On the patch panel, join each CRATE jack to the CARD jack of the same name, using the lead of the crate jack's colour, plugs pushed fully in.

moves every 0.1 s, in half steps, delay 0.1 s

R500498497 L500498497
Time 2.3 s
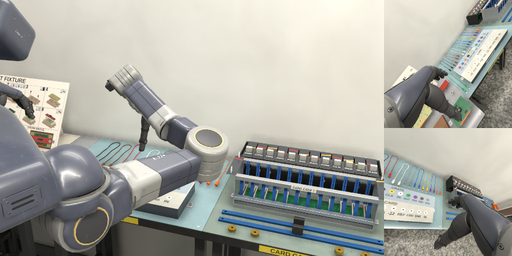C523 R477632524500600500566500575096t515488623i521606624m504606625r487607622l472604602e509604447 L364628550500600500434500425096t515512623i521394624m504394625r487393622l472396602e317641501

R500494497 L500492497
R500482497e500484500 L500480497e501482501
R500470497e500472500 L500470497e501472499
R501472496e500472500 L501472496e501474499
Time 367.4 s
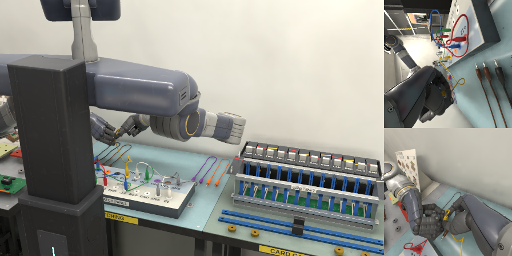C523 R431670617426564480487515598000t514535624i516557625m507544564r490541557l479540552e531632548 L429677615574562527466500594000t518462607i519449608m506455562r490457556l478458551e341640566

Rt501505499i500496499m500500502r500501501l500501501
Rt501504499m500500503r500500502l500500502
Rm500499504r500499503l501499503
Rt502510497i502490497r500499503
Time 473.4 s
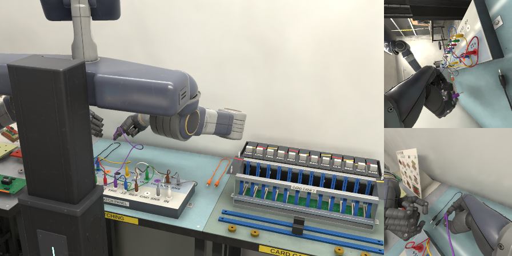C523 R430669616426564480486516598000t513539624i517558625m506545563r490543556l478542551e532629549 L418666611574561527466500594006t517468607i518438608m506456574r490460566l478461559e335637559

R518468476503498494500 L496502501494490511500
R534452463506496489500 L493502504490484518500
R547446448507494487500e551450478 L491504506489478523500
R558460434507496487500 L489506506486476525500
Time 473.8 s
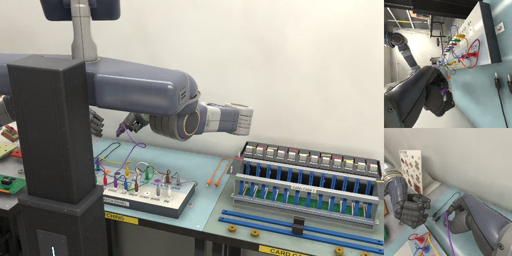C523 R435662610430569480485514598000t513539624i517558625m506545563r490543556l478542551e537624547 L417667612565570530457501590006t517468607i518438608m506456574r490460566l478461559e334636559

R564482425506496486500 L489506506484476527500e491466514
R568494424506494486500 L490508507484476524500e494466517
R570498422506494489500 L489512508484476524500
R568498421506494489500 L487514510483474523500
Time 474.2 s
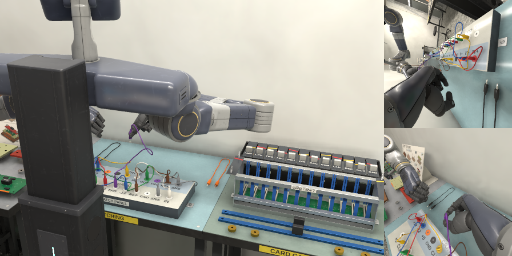C523 R450659595438577481483510598000t513539624i517558625m506545563r490543556l478542551e550617536 L413669614545584531441502581006t517468607i518438608m506456574r490460566l478461559e332629561

R567498422504494487500e548476421 L487514510482474521500
R567498422504494487500e544474414 L487518507480474520500
R567500425506494489500e537478407 L486522508480474520500
R560516432506496489500 L484524510482474518500
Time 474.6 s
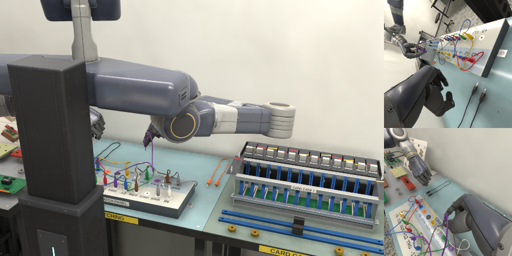C523 R463658580445582483481508598000t513539624i517558625m506545563r490543556l478542551e561613518 L410673616527593525428502569006t517468607i518438608m506456574r490460566l478461559e332625565

R547534445504496490500 L486526511480472517500
R527554468 L486530511480472514500e510492516
R509568489 L483534511480472511500e510496513
R501568499 L483538511480470511500e510502510
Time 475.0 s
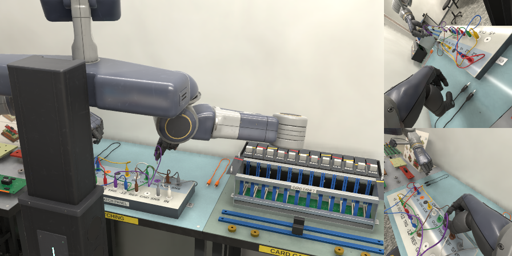C523 R474668568451586484479506598000t513539624i517558625m506545563r490543556l478542551e565614501 L406680619509599513414501550006t517468607i518438608m506456574r490460566l478461559e334623568

R500560500 L484538510482472510500e510506510
R499546499 L487528507487478507500
R500530497 L492516503491484506500
R500514497 L496508501
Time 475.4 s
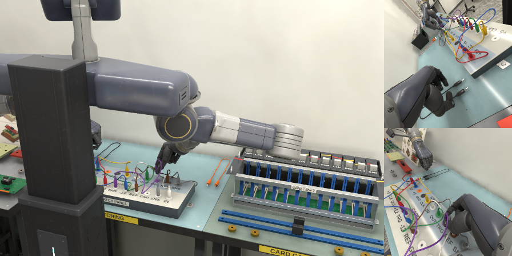C523 R474679569451586484479507598000t513539624i517558625m506545563r490543556l478542551e564621501 L402687621502600502406501534006t517468607i518438608m506456574r490460566l478461559e336623570

hold
L500498497500500500500
hold
hold
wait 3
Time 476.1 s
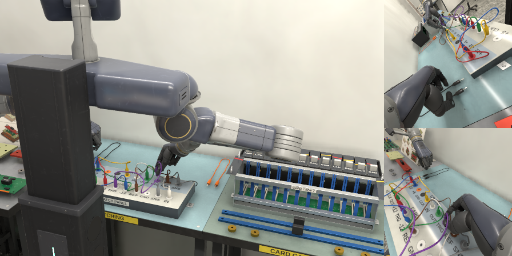C523 R474681569451586484479507598000t513539624i517558625m506545563r490543556l478542551e563622500 L402688621500600500405500531006t517468607i518438608m506456574r490460566l478461559e336624570

R500498500
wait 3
R500500497
R499502499
R499506499
